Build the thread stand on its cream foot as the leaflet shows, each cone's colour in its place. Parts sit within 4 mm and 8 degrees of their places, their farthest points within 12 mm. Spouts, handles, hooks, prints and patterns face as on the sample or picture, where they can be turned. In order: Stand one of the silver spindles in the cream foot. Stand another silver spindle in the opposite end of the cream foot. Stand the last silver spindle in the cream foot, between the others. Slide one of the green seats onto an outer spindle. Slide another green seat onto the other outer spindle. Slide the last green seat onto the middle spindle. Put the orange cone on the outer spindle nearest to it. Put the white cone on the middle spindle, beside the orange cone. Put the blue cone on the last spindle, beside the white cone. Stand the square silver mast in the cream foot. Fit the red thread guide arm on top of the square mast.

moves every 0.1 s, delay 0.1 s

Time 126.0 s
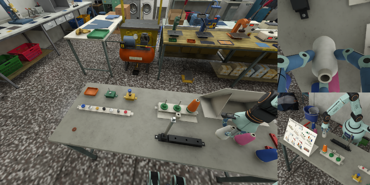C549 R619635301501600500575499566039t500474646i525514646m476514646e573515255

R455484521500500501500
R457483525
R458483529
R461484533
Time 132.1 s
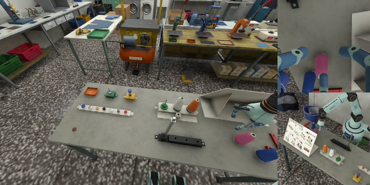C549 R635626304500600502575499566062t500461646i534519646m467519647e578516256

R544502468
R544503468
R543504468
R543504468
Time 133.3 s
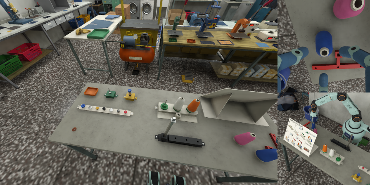C549 R674634274500600501575500566062t500461646i534519646m467519647e602526252

R500507500t500501500i498499500m502499499
R500514501499500499500t500505499i494497499m507496498
R500520501t500501500i498499500m502499500
R500523500t500505499i494497499m507496499
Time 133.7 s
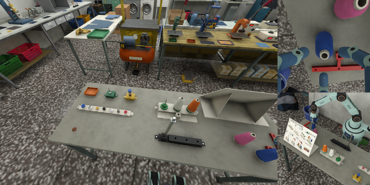C549 R674638275500600500575500566055t500464646i531518646m470517646e603527252

R500525500t500501500i498499500m501499500
R500524500t500506499i493496498m507496498
R500520500t500499501i502501501m496502501
R500514500t500498501i503502501
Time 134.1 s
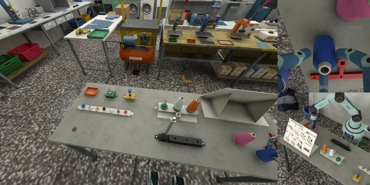C549 R674648274500600500575500566046t500467645i527515645m474515645e607531254

R500508500
hold
hold
Rt500504500i496498500m504498500
hold
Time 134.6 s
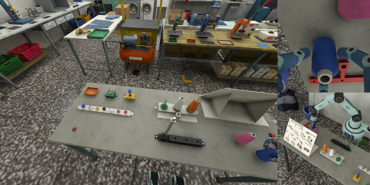C549 R674651274501600500575500566055t500464646i531518646m469518646e609533255

Rt500504500
Rt500504500i496498500m504498500
Rt500504500i496498500m504498500
Rt500504500i496498500m504498500
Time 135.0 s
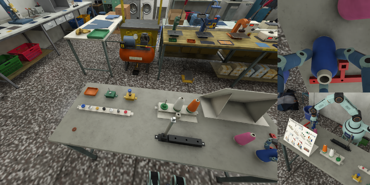C549 R674651274501600500575500566045t500470646i526516646m474515646e609533255

Rt500504500i501500500m504498500
Rt500502499i497498499m503498499
Rt500506498i491495497m508495497
Rt500509496i485491494m513492494
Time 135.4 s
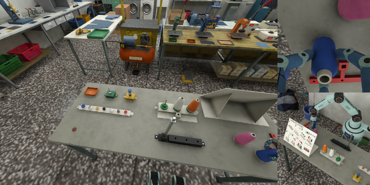C549 R674651274501600500575500566042t500472646i526515647m476515647e609533255

Rt500510496i485492494
hold
hold
R500492500t500509497m513493495
R500484500
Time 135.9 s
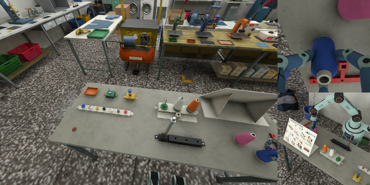C549 R674651274501600500575500566039t500473646i524514646m476513646e609533255

R498480501
R493480502
R482483503
R469484505
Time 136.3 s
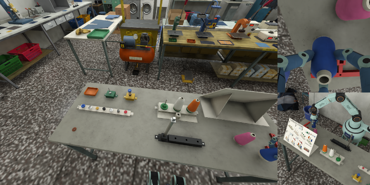C549 R673643275501600500575500566039t500473646i524514646m476513646e605529254

R457487508
R452489509
R448490509
R448491509
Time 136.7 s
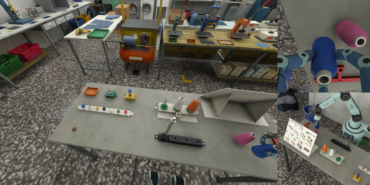C549 R656637278501600500575499566039t500473646i524514646m476513646e591520253

R448491509
R449491509
R448491510m514494495
R448491510
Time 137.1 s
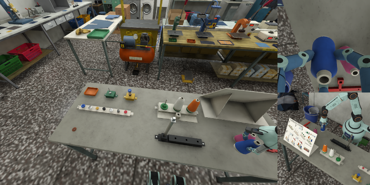C549 R634633282501600500575499566039t500473646i524514646m476513646e575513249

R449491511
R450491512
R451491516
R452491521
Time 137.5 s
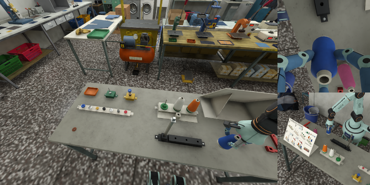C549 R611629287502600500575499566039t500473646i525514646m476514646e562509243

R455490527
R458490532
R462490536
R466490539
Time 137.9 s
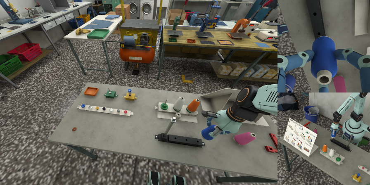C549 R591625298502600499575499566039t500473646i525514646m476514646e556507239

R467491543
R469491544
R469491544
R469490544
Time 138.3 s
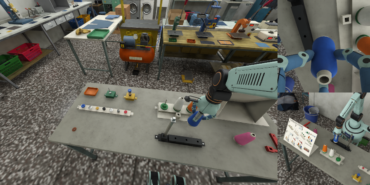C549 R577621316502600499575499566039t500473646i525514646m476514646e557509246

R470491544501501501500
R470491544
R470491543
R470492542
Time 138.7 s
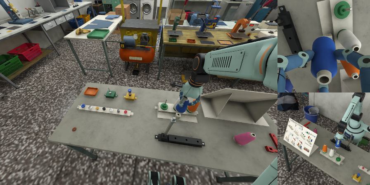C549 R563617335501600499576499565039t500473646i525514646m476514646e556513258

R472495539
R477499532
R485503522
R492506513
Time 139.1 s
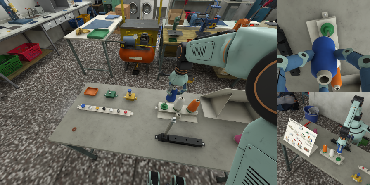C549 R552615352501600499576500565039t500473646i525514646m476514646e553520270

R497504505
hold
hold
R500500500
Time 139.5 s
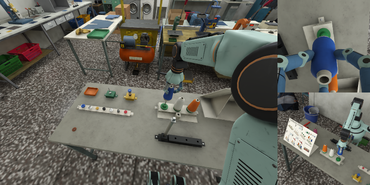C549 R549617355501600500576499565039t500473646i525514646m476514646e553522274

hold
R500504500
R499511500
R499522500501500499500
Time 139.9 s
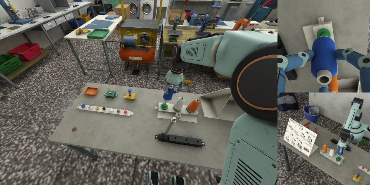C549 R549618355501600500576499565039t500473646i525514646m476514646e553522274

R500533501
R500536500
R500532500
R500526500
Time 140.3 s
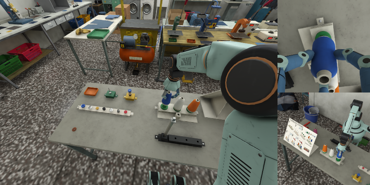C549 R549632355502600501575498566039t500473646i525514646m476514646e552525278

R500519500i485494494
R500514500
R500512500
R500509500t500504499i493496498m507497498
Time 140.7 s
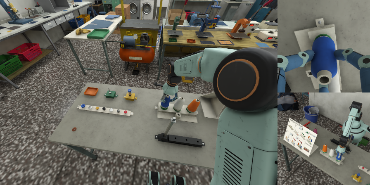C549 R549640355502600501576498566039t500473646i524515646m476514646e552528282

R500505500t500499500i500499500m501500500
Rt500498500i502501500m498501500
Rt500496500i503502500m496502500
Rt500493500i505503500m494504500
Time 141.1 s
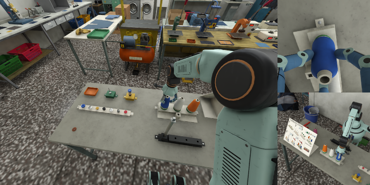C549 R549642355502600501576498565043t500471646i526515647m475515647e552529283

Rt500493500i505503500m494503500
Rt500496500m496502500
hold
hold
hold
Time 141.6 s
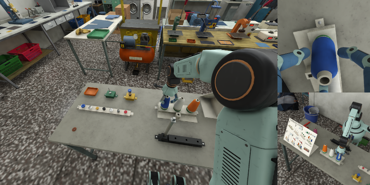C549 R549642355502600501576498566056t500464646i531518647m469518647e552529283

R500491500t500504501i496497500m504498500
R500482500
R500476499t500504500m504498500
R500474499t500503499i496498499m504498499
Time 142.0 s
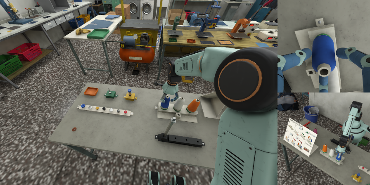C549 R549637355502600501576498566049t500468647i528516647m472516647e552528281

R500479500499498500500t500501500i499500500m501500500
R500484500499495500500
R500482500500491500500
R500476499500487500500
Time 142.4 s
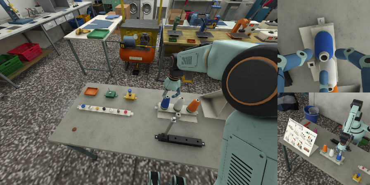C549 R549628355502600500572499569046t500469647i527516646m473516646e552525277

R499472494500483500500
R498473488500482500500
R497476482500481500500
R496480477499481500500
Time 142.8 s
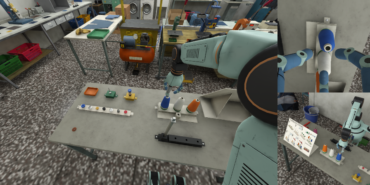C549 R549616352501600501552498585046t500469647i527516646m473516646e552520271

R496482473499482500500
R495483471499481500500
R495484469499481500500
R495485468499481500500
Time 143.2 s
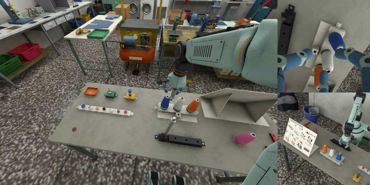C549 R546608340501600501525499597046t500469647i527516646m473516646e553514259

R495486468500481500500
R495486468499481500500
R495485468499481500500
R495485468499481500500
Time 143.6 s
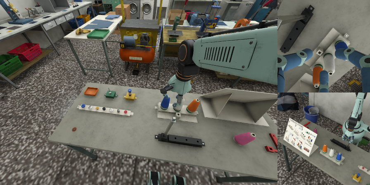C549 R544602326501600501496499600046t500469647i527516646m473516646e553509245

R495486468499482500500
R494486469499482500500
R495488470499481500500
R495490471499481500500
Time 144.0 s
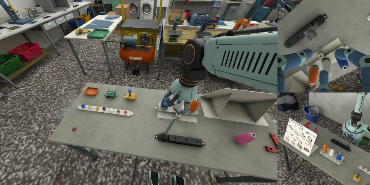C549 R542595312500600501469499595046t500469647i527516646m473516646e555506230

R496494474499482500500
R497499480499484500500
R498504488499487500500
R499506495499492500500
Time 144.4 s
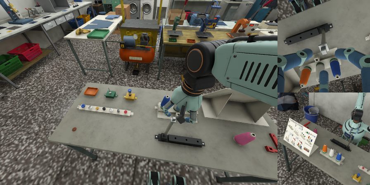C549 R540594302500600501445500583046t500469647i527516646m473516646e558506220

R500504499500496500500
R500502500
hold
hold
R500506502
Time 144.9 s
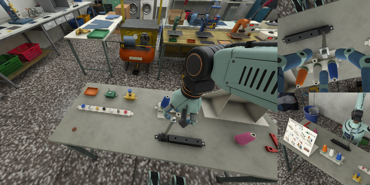C549 R540595301500600500440500580046t500469647i527516646m473516646e558506219

R499514503500501500500
R499524503
R500531502t500505500i496498500m504497500
R500533501
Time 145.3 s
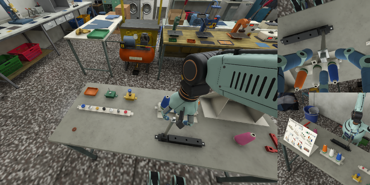C549 R540601302500600500441500581046t500469647i527516646m473516646e557506222

R500533500t500505500i496497500
R500531500t500505500i496497500m504498500
R500529500500500500500t500501500i499499500m501500500
R500524500t500505498i494497498m506496498
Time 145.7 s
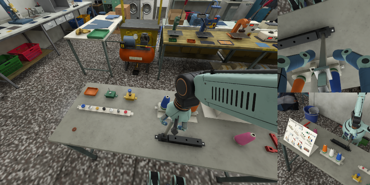C549 R540616302500600500441500581036t500475647i523513646m477513646e556506229

R500518500t500501500i498499500m502499500
R500513500t500506498i494497498m506496498
R500508500t500510496i489494495m511494495
R500504500t500499501i501500501m499501501
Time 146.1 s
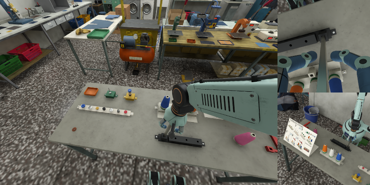C549 R540624302500600500441500581025t500480646i518511645m482510645e554507235

Rt500501502i500500502m500500502
Rt500495502i502501503m498501503
Ri498499501m502499501
Rt500497500i496498500m504498500
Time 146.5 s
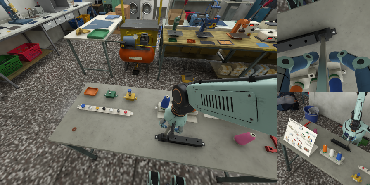C549 R540624302500600500441500581022t500481646i517510646m483510646e554507235

Ri496498500m504498500
Ri496498500m504498500
Ri496498500m504498500
Ri496498500m504498500
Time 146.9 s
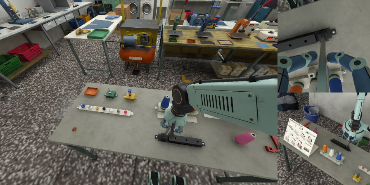C549 R540624302500600500441500581018t500478646i513507646m487507646e554507235

Ri496498500m504498500
Ri501500500m504497500
Ri501500500m502498500
Rt500504499i494496497m504497497
Rt500509497i487492493m511494493
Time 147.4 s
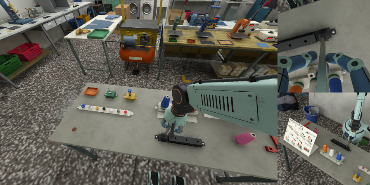C549 R540624302500600500441500581014t500478646i511507647m491505647e554507235

Rt500514494i481489488m517490488
Rt500512494i481489487m518490487
hold
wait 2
R500496499
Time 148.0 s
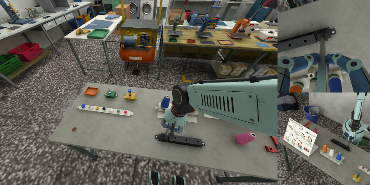C549 R540624302500600501441499581008t500484645i509506646m493505646e555507235

R501488499
R501481499t500507497i485491490m514491491
R500478499t500505498i487492492m511493493
R500477499t500507497i485491490m512491491
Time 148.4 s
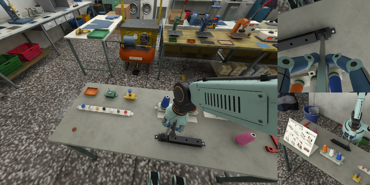C549 R540620302500600501441500581008t500483645i509506646m493505646e555506232

R500478500t500509496i484490489m514491490
R501478501t500511494i482489487m516490488
R503481504500500499500i484490488m516491489
R508487512503500496500
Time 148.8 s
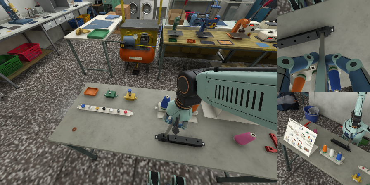C549 R540610302500600500441500581007t500482645i508505646m493504645e556506226

R515494522505500492500
R522501532508501489500i484489489
R526507537509501487500
R525509537509500487500
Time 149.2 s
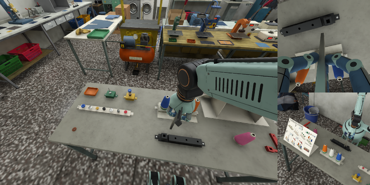C549 R546607311510599507441500581007t500482645i507505645m493503645e556506229

R522510532508500489500i488488490m510496494
R515511522507500492500
R509511512504500495500
R504507504t500511494i489487490
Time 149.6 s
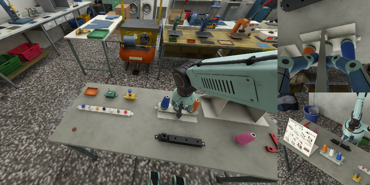C549 R556612324526595518441501581003t500483645i505505645m497501643e554507239

R501502501501500499500
Ri490486490
hold
R500500500500499500500
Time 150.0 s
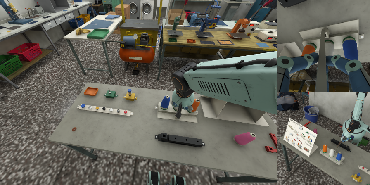C549 R557614326528594519441500581002t500483644i505505645m497501643e554508241

R500500501500497499500t500512494i490485490m509496494
R500500502499495499500
R500501503499492498500
R501501504499489497500
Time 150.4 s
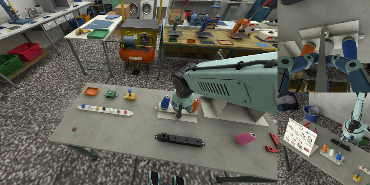C549 R557614326528594520438501578002t500483645i505505645m497501643e554508241

R500501504498486497500i491484490m508497495
R500501505498485497500
R500501505498486496500
R500501504498488496500
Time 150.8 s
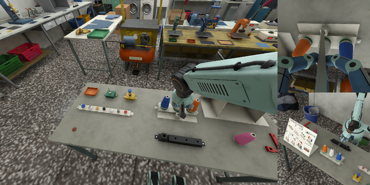C549 R557615328527593523424506565003t500483645i506504645m497501643e553508241

R500501503499491498500t500513494i491483490m507498496
R500501502499494499500
hold
R501501501
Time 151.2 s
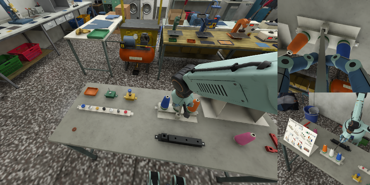C549 R557615330527593525416510553003t500482645i506504645m497501643e553508242

R501501501t500514492i491482489
R501501501
R501501501
R501502500t500514493m506499497
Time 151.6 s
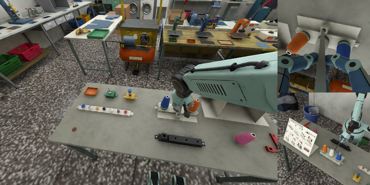C549 R558616330527593525416511553003t500482645i506504645m497501643e553508243

R500502500
R500501501
R501501501
R501502501
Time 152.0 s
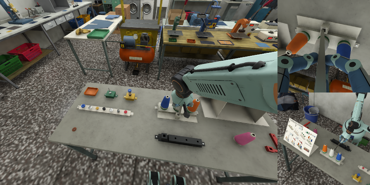C549 R558616330527593525416511553003t500482645i506504645m497501643e553508244

R500500500
Rm505499497
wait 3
Rt500515492i490483489m504499498
R500500499
R498500498
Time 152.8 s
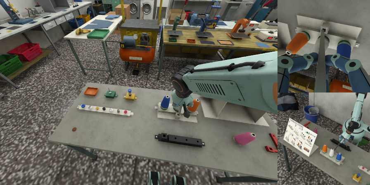C549 R558616331527593525416511553003t500482644i506504645m497501643e553508244

R497500497
R497499497
R498499498499500501500
R504498503496500505500
